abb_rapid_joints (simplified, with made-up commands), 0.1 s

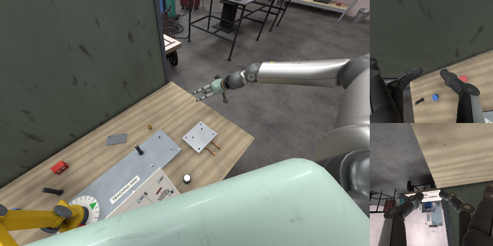R joints 94 62 -121 96 -21 -9 11, 678 -330 142, 63 24 -74, -34 94 2, 31, tips 0 -26 145, 23 102 129, 0 24 147, -23 102 129. L joints 26 114 -29 122 -55 -22 -158, 481 605 347, 56 43 -70, 14 -89 -43, 36, tips 0 28 145, 23 -103 129, 0 -26 147, -23 -103 129. Torso joints 799. Base. Camera 123 -20 702, 54 -16 -83, -28 -96 0
T_ROB_R: MoveAbsJ [94.4,61.5,-120.6,95.7,-21.4,-8.8,10.7], v10, fine, tool0;
T_ROB_R: g_MoveTo 31.5;
T_ROB_R: Set_thumb [0.0,-25.6,144.7];
T_ROB_R: Set_index [23.0,102.3,129.4];
T_ROB_R: Set_middle [0.0,23.6,146.7];
T_ROB_R: Set_ring [-23.0,102.3,129.4];
T_ROB_L: MoveAbsJ [25.5,114.3,-28.7,122.3,-54.8,-22.0,-158.0], v10, fine, tool0;
T_ROB_L: g_MoveTo 36.3;
T_ROB_L: Set_thumb [0.0,27.9,145.0];
T_ROB_L: Set_index [23.0,-103.1,128.7];
T_ROB_L: Set_middle [0.0,-26.1,146.9];
T_ROB_L: Set_ring [-23.0,-103.1,128.7];
Set_torso [799.4];
Set_base [0.0,0.0,0.0];

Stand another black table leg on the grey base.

T_ROB_R: g_MoveTo 31.9;
T_ROB_R: Set_thumb [0.0,-25.5,144.7];
T_ROB_R: Set_index [23.0,102.2,129.4];
T_ROB_R: Set_middle [0.0,23.7,146.3];
T_ROB_R: Set_ring [-23.0,102.2,129.4];
T_ROB_L: MoveAbsJ [28.6,116.5,-36.2,121.5,-50.9,-19.5,-158.0], v300, fine, tool0;
T_ROB_L: g_MoveTo 35.9;
T_ROB_L: Set_thumb [0.0,27.8,145.1];
T_ROB_L: Set_index [23.0,-103.0,128.7];
T_ROB_L: Set_middle [0.0,-25.8,146.9];
T_ROB_L: Set_ring [-23.0,-103.0,128.7];
